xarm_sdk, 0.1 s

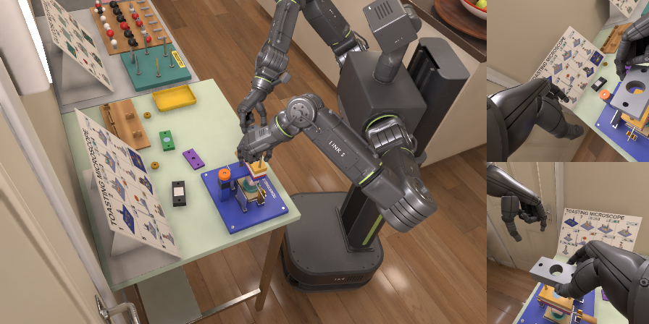R 453 158 259, -19 58 -79, 94 33 1, 22, tips 12 15 104, 12 62 105, 5 37 53, -9 35 47, -18 35 43. L 471 280 292, 0 0 -100, -100 4 0, 33, tips 13 -8 105, 12 -70 105, 5 -37 62, -9 -34 56, -18 -33 50. Base. Camera 604 922 1046, -11 -64 -76, -99 9 6
right.set_servo_cartesian([453.1, 158.1, 259.3, 179.4, -37.6, 109.4])
right.set_gripper_position(237)
right.move_thumb(12.2, 14.6, 104.3)
right.move_index(12.0, 61.9, 105.3)
right.move_middle(5.0, 37.4, 53.1)
right.move_ring(-8.7, 35.1, 47.3)
right.move_little(-18.4, 34.8, 42.7)
left.set_servo_cartesian([471.3, 280.3, 291.6, 179.9, -0.1, -92.4])
left.set_gripper_position(347)
left.move_thumb(13.0, -7.9, 104.5)
left.move_index(12.4, -70.2, 105.3)
left.move_middle(5.5, -36.7, 62.1)
left.move_ring(-8.6, -33.7, 55.7)
left.move_little(-18.2, -32.5, 49.9)
base.move(0.0, 0.0, 0.0)

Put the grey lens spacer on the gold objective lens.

right.set_servo_cartesian([452.1, 157.3, 249.4, 179.4, -37.7, 109.4])
right.set_gripper_position(77)
right.move_thumb(13.5, 30.0, 101.5)
right.move_index(14.7, 46.4, 101.4)
right.move_ring(-8.9, 35.3, 47.2)
right.move_little(-18.1, 34.7, 42.5)
left.set_servo_cartesian([471.5, 280.1, 291.6, 179.9, -0.1, -92.4])
left.set_gripper_position(344)
left.move_thumb(12.9, -8.3, 104.5)
left.move_index(12.4, -70.3, 105.3)
left.move_middle(5.5, -36.7, 62.2)
left.move_ring(-8.6, -33.7, 55.9)
left.move_little(-17.4, -32.3, 49.3)
base.move(0.0, 0.1, 0.0)
